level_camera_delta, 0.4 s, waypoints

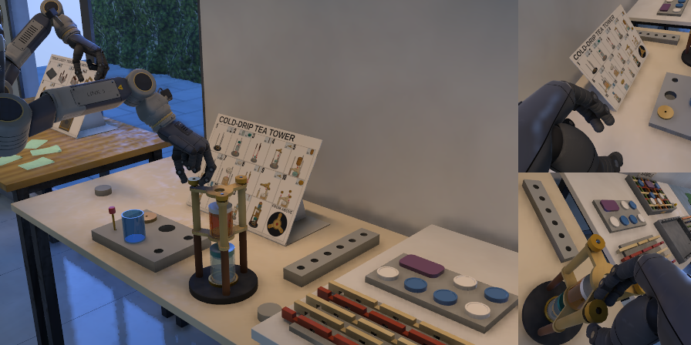R -157 503 1329, 0 100 -1, 98 0 -21, 28, tips 15 25 124, 24 67 125, 6 68 125, -10 43 56, -22 42 51. L -514 376 1862, 1 91 -42, -100 0 -3, 32, tips 15 -24 124, 24 -70 125, 6 -70 125, -10 -40 66, -21 -39 60. Base. Camera 772, -1 35 94, 100 2 0

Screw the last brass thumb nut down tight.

R499501502501417501502t500500500i500502500m500501500r500498506l500498505 L501500501500500500501t500501500i500499500m500501500r500500499l500500500 B500500500
